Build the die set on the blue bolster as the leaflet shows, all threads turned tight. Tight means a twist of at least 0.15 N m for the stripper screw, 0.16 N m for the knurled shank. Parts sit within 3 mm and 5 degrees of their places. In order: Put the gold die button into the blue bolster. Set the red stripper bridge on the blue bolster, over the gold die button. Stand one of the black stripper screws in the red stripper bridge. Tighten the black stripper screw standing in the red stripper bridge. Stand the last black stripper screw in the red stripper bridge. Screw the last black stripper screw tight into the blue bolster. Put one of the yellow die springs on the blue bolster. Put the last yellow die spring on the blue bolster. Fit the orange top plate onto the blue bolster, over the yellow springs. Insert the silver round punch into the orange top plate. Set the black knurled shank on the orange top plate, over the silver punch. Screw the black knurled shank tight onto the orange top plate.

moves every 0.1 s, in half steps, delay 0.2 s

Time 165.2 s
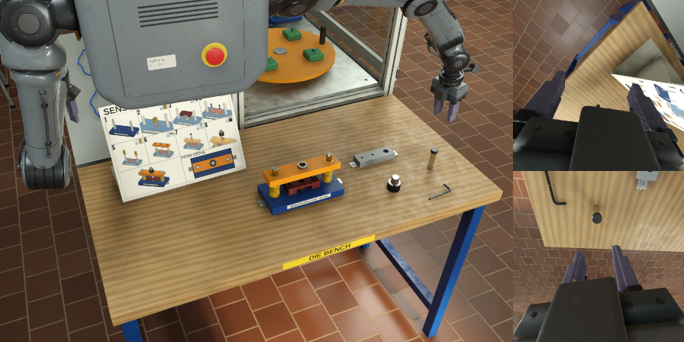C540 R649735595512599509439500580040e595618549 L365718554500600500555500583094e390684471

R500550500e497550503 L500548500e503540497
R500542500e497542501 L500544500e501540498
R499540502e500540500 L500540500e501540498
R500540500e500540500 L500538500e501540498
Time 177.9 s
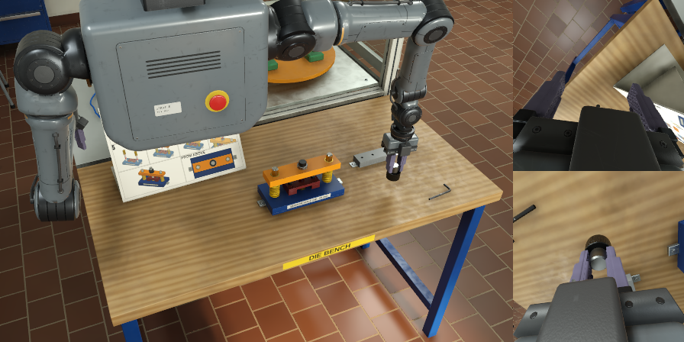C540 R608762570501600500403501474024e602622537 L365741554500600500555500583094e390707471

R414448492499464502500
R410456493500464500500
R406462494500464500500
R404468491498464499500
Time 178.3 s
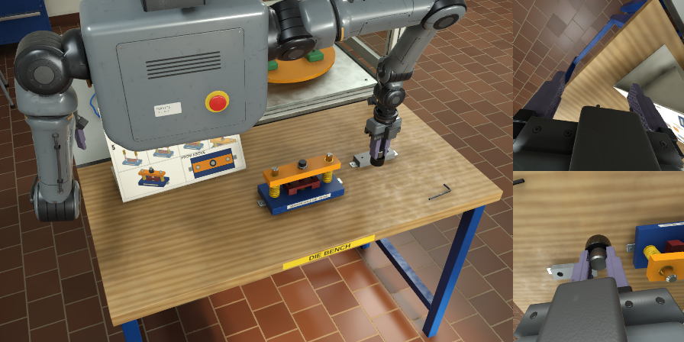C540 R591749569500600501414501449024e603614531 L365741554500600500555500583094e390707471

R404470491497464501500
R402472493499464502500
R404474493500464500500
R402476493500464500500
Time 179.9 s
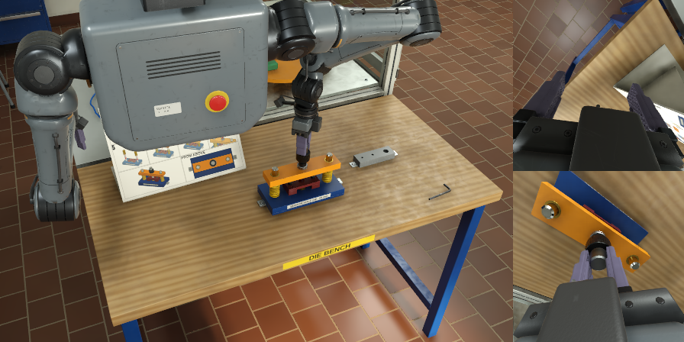C540 R538745565500600500461500408024e598634546 L365741554500600500555500583094e390707471

R500526500500500500500
R502514501
hold
hold
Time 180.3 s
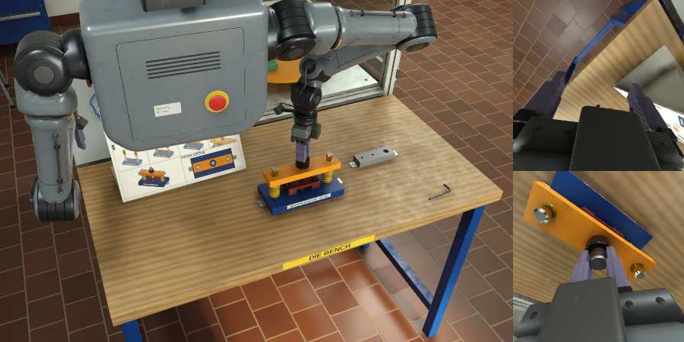C540 R538751565500600500462500408024e597638547 L365741554500600500555500583094e390707471

R500500500500544500500
R500500500500586500500e499496504
R500500500500600500500
R500500500500600500500
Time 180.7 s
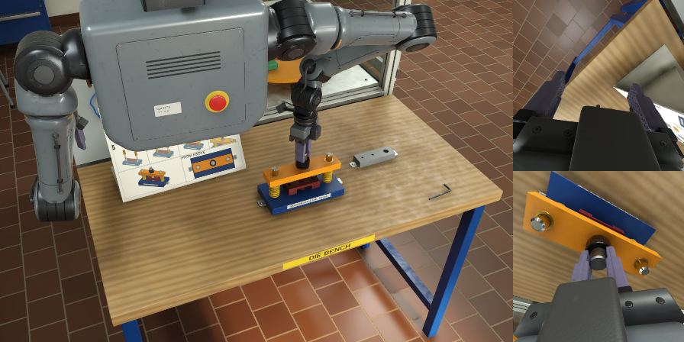C540 R538751565500600500434500425024e597637548 L365741554500600500555500583094e390707471

R500500500502600501500
R500500500503602499500
R500500500501602498500
R498500499500600500500
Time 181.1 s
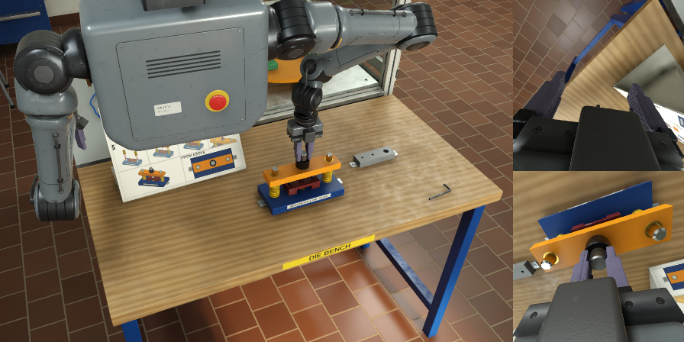C540 R538751565500600500400500492024e597637548 L365741554500600500555500583094e390707471

R498500499500600500500
R498500499500600500500
R498500499501602498500
R498500499501602498500
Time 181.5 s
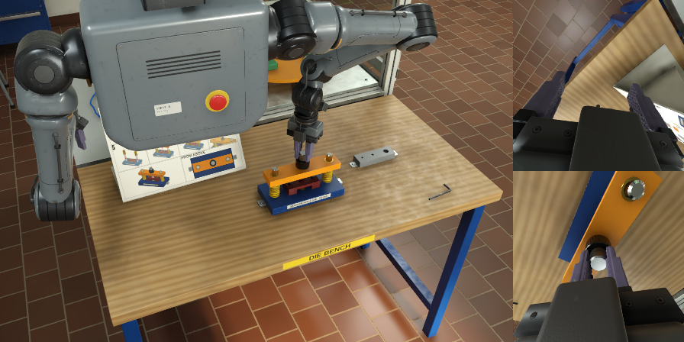C540 R538751565500600500417500556024e597638547 L365741554500600500555500583094e390707471

R498500499500602500500
R498500499502600501500
R497500501500600500500
R497500501500602500500
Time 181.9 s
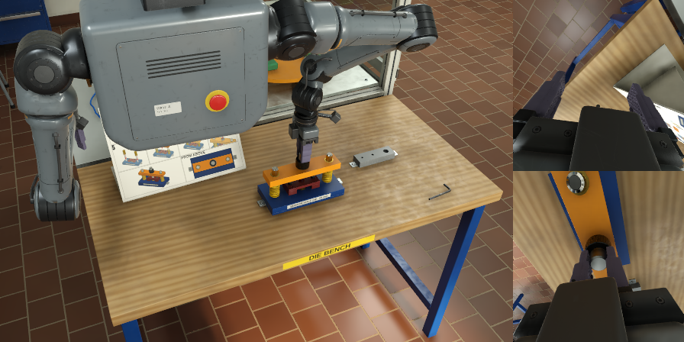C540 R538751565500600500490500599024e597638547 L365741554500600500555500583094e390706471

R497500501502602501500
R497500501502600501500
R497498503501600498500e500498506
R497498503503600499500
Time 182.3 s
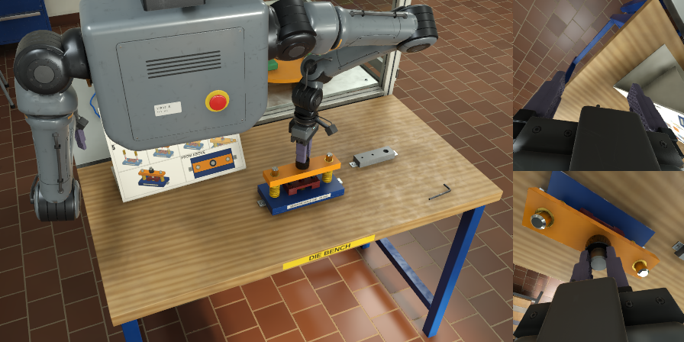C540 R538751564500600499562500578024e597638547 L365741554500600500555500583094e390706471

R497498503503602499500
R499498504502602501500
R499498504502600501500
R499498504503594499500
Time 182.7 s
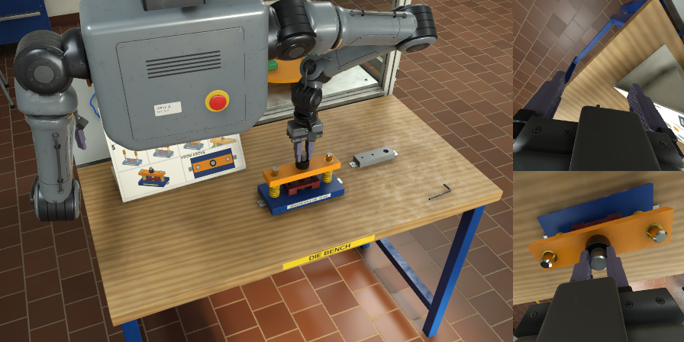C540 R538751564500600499599500513024e597638547 L365741554500600500555500583094e390706471

R499498504503560499500
hold
hold
hold
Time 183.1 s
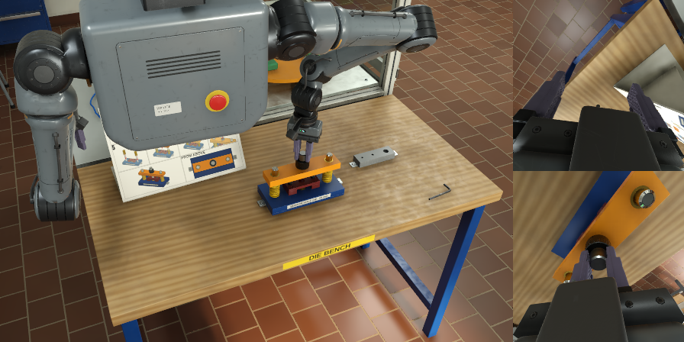C540 R538751564500600499595500468024e597638547 L365741554500600500555500583094e390706471

R501500503500500500510
R501500503500500500507
hold
hold
R500500500
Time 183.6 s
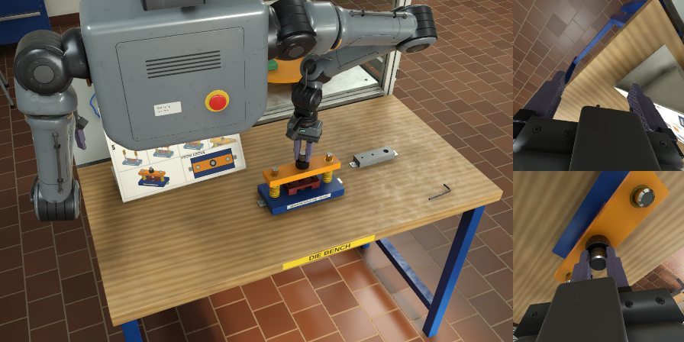C540 R538751565500600499595500467034e597638547 L365741554500600500555500583094e390706471

hold
R500500500500474500500
R500500500500430500500
R500500500500400500500
